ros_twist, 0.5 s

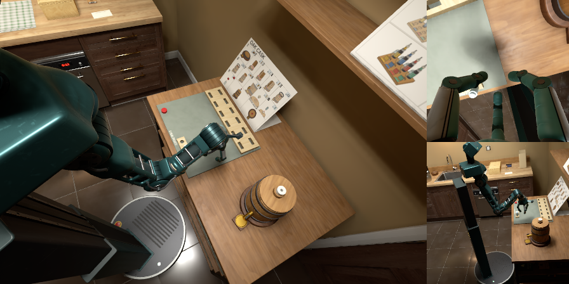R 411 -138 155, -3 -3 -100, -96 -29 4, 44, tips 0 -30 152, 26 15 152, -26 15 152. Base. Camera 51 -300 925, 45 22 -86, 60 -79 12

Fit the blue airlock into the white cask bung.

twist: {linear: {x: -0.022, y: 0.206, z: -0.083}, angular: {x: 0.04, y: -0.03, z: 0.55}}
gripper: {position: 0.044}
thumb: {thumb_x: 0.000, thumb_y: 0.000, thumb_z: 0.000}
index: {index_x: 0.000, index_y: 0.000, index_z: 0.000}
middle: {middle_x: 0.000, middle_y: 0.000, middle_z: 0.000}
cmd_vel: {linear: {x: 0.000, y: 0.000}, angular: {z: 0.000}}
